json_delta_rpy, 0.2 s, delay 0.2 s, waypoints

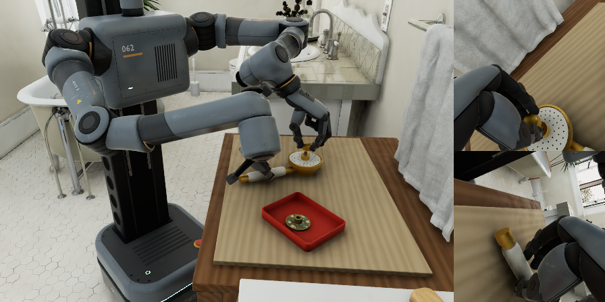R 552 53 32, 5 54 -84, -96 27 12, 27, tips 17 24 123, 25 68 124, 6 65 125, -13 41 66. L 599 154 91, 1 -1 -100, -82 -57 -1, 16, tips 16 -28 124, 25 -58 125, 6 -62 124, -13 -42 56. Camera 1071 -497 490, -68 56 -47, 64 77 -1

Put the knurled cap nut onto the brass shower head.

{"right": {"position": {"x": -0.1, "y": 0.8, "z": -0.3}, "grip": 0.22, "thumb": {"thumb_x": 0.0, "thumb_y": -1.7, "thumb_z": 0.0}, "index": {"index_x": -0.2, "index_y": -6.5, "index_z": 0.0}, "middle": {"middle_x": 0.0, "middle_y": -9.4, "middle_z": -0.9}, "ring": {"ring_x": -0.1, "ring_y": 0.1, "ring_z": -0.4}}, "left": {"position": {"x": -0.5, "y": 0.3, "z": -2.5}, "rotation": {"roll": 0.1, "pitch": 0.1, "yaw": 0.2}, "grip": 0.01, "thumb": {"thumb_x": 4.5, "thumb_y": -30.8, "thumb_z": -11.9}, "index": {"index_x": -1.0, "index_y": 15.7, "index_z": -5.7}, "middle": {"middle_x": 0.0, "middle_y": 13.8, "middle_z": -6.7}, "ring": {"ring_x": 0.1, "ring_y": 0.0, "ring_z": -0.1}}}
